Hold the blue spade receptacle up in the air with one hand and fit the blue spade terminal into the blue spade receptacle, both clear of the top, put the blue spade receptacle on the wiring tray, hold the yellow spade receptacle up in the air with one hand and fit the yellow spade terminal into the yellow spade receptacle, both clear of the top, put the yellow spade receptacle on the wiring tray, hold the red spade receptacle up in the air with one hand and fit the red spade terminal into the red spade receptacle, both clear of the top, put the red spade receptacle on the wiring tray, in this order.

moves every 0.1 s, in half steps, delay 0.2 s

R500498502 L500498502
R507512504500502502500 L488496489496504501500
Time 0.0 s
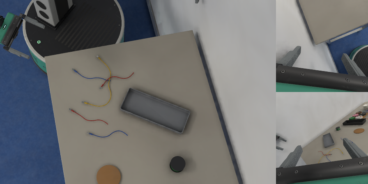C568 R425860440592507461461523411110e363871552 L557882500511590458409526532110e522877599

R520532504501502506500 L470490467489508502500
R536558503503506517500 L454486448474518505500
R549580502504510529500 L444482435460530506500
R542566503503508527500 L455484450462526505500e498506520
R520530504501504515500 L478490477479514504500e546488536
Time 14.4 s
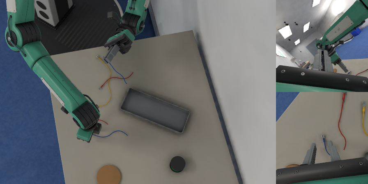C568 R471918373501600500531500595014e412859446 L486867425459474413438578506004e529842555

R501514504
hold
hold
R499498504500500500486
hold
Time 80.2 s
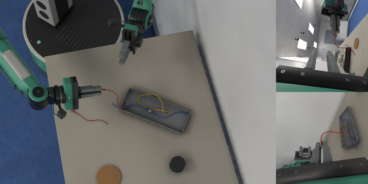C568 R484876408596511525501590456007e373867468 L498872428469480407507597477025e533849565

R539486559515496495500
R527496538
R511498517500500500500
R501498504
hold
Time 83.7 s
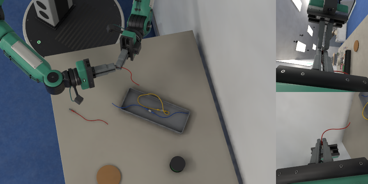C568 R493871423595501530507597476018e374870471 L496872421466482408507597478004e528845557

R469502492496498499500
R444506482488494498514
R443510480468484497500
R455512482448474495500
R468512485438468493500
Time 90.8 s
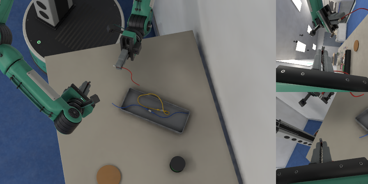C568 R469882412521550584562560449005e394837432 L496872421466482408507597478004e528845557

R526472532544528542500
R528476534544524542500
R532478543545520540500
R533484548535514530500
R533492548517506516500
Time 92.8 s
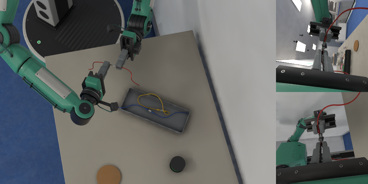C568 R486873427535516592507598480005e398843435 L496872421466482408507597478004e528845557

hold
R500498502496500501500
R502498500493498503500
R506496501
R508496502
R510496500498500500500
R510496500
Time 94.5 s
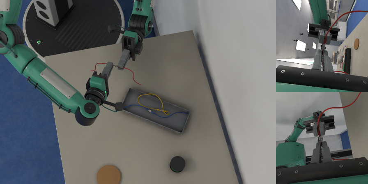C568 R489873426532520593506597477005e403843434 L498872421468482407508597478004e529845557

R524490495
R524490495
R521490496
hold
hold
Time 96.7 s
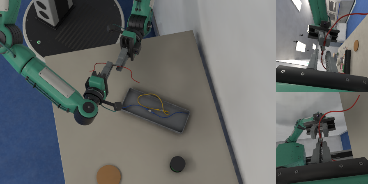C568 R489873426533520592506597477005e400843435 L496872421466482408507597478019e528845557

R500496498 L508502528
R504494478498502502500 L512502533
R513494458491502504500 L508500528
R531506447471506510500 L505500517
R548520447452510517500
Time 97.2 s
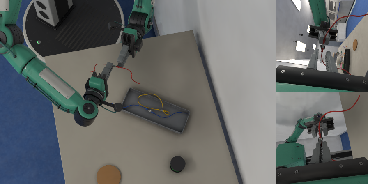C568 R489873423534521592505597475005e404842434 L498873426466482408507597478019e533847562

R555526450441512520500
R556530454438512522500e531464480
R557534459438512522500
R557538461439514520500 L499496504
R552546464437514520500
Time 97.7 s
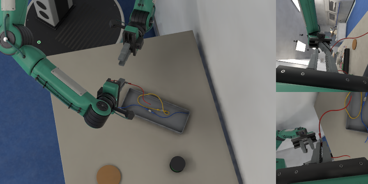C568 R503879409533564569488576436005e413833429 L498873427466482408507597478019e533847563

R545552468439514520500
R532544482452510515500e532538521
R522534494467506510500e542590552
R507534497476506509500e546604565
R503534496476506509500e540578555
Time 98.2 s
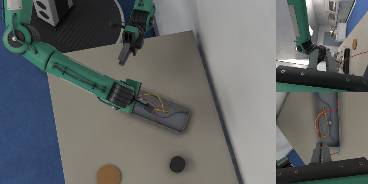C568 R515891400526593526471533410005e420840433 L498873427466482408507597478019e533847563

R505534495474506509500e535556546
R507554495469508510500e537556550
R507578497467508512500e539562561
R506580499476506509500e539554559
R502566502e535540550
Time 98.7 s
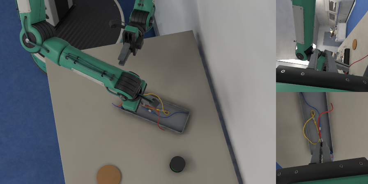C568 R517903398519598502464508407005e428858447 L498873427466482408507597478019e533847563

R497540505e524524532
R497516505
hold
hold
hold
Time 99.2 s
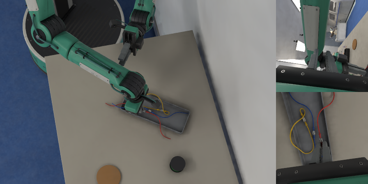C568 R518915397516598493462500407005e432864454 L498873427466482408507597478019e533847563

R499500504
R499506504e513504509
R497508504e518508514
R499508504e518506514
R500508502
R500508502
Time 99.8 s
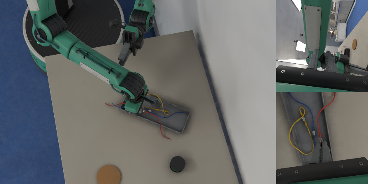C568 R518917397516598494462500407005e434866457 L498873427466482408507597478019e533847563

R498506502
R499506504
R499504504
R500504502
R500504502
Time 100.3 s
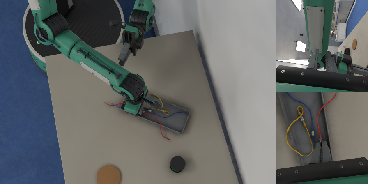C568 R518919397516598494462500407005e435866458 L498873427466482408507597478019e533847563

R500504502
R499504504
R499504504
R499504504
R500504502
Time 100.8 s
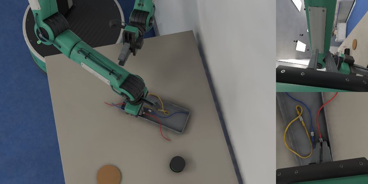C568 R518921397516598494462500407005e435866458 L498873427466482408507597478019e533847563

R498504502
R499496504
hold
R500498502
hold
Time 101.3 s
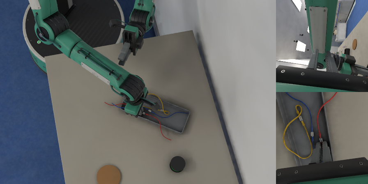C568 R518922397516598494462500407005e435866458 L498873427466482408507597478019e533847563

hold
hold
R498494502
R498494502500500500511
R500494502
hold
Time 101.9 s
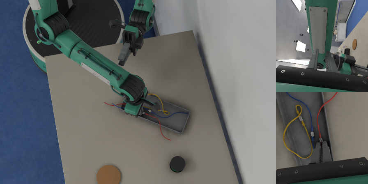C568 R518921397516598494462500407016e435866458 L498873427466482408507597478019e533847563

R499496504
hold
hold
hold
hold
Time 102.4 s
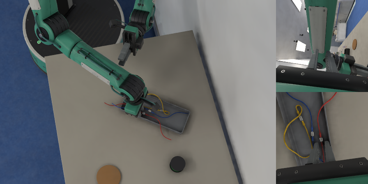C568 R518921397516598494462500407016e435866458 L498873427466482408507597478019e533847563

hold
hold
hold
hold
hold
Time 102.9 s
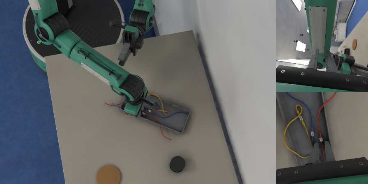C568 R518921397516598494462500407016e435866458 L498873427466482408507597478019e533847563

R495464503e511502506
R487430502e515508515
R465404493e500506508
R438394483500500502535 L499496504500500500531
R418398471
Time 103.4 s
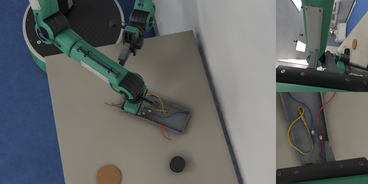C568 R516912397517598494462500407016e435868460 L498873427466482408507597478019e533847563

R411410465
R424430470
R445450480
R471472492
R490488500500500500500
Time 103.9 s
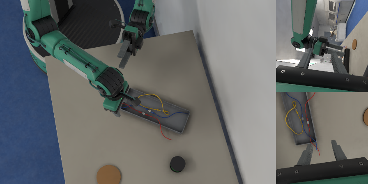C568 R497889389516598493462500407051e424866454 L498873427466482408507597478050e533847563

hold
hold
hold
hold
hold
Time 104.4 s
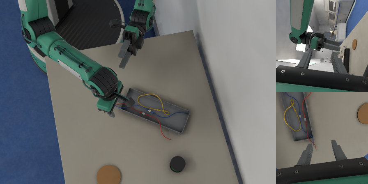C568 R494887388516598493462500407051e423865454 L498873427466482408507597478050e533847563

hold
hold
hold
hold
hold
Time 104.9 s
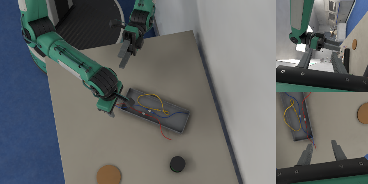C568 R494887388516598493462500407051e423865454 L498873427466482408507597478050e533847563

done
